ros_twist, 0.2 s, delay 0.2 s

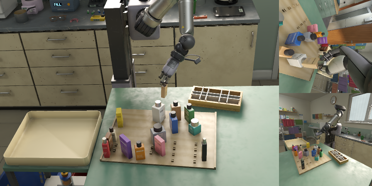R 174 -521 213, -41 17 -90, -39 -92 1, 11, tips 13 27 105, 20 51 106, 6 51 105, -8 34 52. Base. Camera 268 -1876 1102, -13 81 -57, 99 10 -8

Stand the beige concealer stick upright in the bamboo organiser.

twist: {linear: {x: 0.227, y: 0.100, z: 0.000}, angular: {x: -0.01, y: 0.03, z: 1.42}}
gripper: {position: 0.000}
thumb: {thumb_x: 0.000, thumb_y: 0.000, thumb_z: 0.000}
index: {index_x: 0.000, index_y: 0.000, index_z: 0.000}
middle: {middle_x: 0.000, middle_y: 0.000, middle_z: 0.000}
ring: {ring_x: 0.000, ring_y: 0.000, ring_z: 0.000}
cmd_vel: {linear: {x: 0.000, y: 0.000}, angular: {z: 0.00}}
